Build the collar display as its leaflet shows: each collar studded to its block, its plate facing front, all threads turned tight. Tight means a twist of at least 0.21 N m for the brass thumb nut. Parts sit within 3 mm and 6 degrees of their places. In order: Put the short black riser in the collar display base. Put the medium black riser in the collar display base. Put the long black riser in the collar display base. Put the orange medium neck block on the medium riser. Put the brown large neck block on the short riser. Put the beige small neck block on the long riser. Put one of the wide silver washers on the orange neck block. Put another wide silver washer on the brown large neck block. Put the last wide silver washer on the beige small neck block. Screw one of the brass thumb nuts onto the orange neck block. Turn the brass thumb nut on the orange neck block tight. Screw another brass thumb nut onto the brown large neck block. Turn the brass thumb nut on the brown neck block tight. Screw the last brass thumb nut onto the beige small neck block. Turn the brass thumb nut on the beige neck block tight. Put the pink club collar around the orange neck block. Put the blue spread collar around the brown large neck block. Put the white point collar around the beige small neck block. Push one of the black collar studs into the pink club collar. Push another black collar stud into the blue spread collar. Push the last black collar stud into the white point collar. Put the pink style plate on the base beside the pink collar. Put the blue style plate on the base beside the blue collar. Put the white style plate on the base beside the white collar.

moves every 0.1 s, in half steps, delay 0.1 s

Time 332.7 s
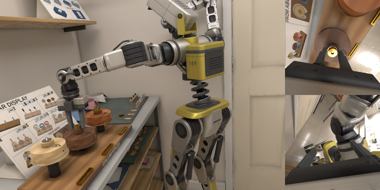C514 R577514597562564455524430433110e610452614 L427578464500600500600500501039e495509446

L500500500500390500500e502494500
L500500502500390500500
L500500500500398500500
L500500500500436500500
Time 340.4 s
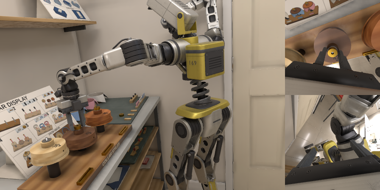C514 R577514597562564455524430433110e610452614 L427579464500600500567500574038e495507446

hold
hold
L500500500500500500462
hold
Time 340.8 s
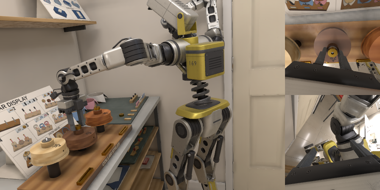C514 R577514597562564455524430433110e610452614 L427579464500600500552500585038e495507446

hold
hold
L500500500500508500500
L500500500500546500500
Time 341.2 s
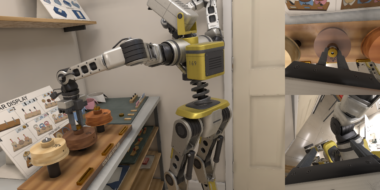C514 R577514597561564455524430433110e610452614 L427579464500600500553500585028e495507446

L500500500500586500500e502510498
L500500500500604502500
L500500500500606502500
L500500500500606500500e502510498
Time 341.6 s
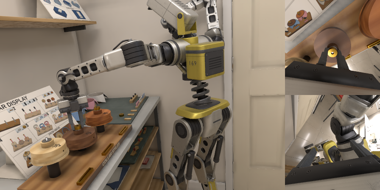C514 R577514597561564455524430433110e610452614 L427579464500600500593500537028e495508446

L500500500500608500500
L500500500500608500500
L500500500500608500500
L500500500500608500500e504512498
